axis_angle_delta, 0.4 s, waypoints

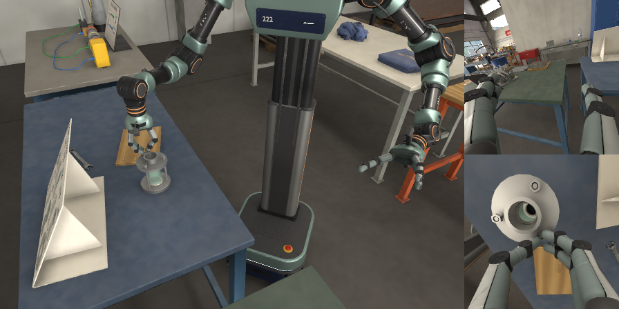R 479 -400 133, 0 0 -100, 51 -86 0, 2, tips 0 -10 144, 12 9 146, -12 10 146. L 468 380 247, 91 -40 -7, -41 -87 -28, 126, tips 0 75 145, 12 -74 147, -12 -74 147. Base. Camera 1235 228 808, -75 -29 -60, -36 93 0

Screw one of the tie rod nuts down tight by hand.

right position: 0.3 -0.1 -0.7; rotation: 0.00 0.00 1.00 40.4; gripper: 0.4; thumb: 0.0 -0.1 0.0; index: 0.0 0.0 0.1; middle: 0.0 0.0 0.0
left position: -0.1 0.0 0.0
base: 0.0 0.0 0.0
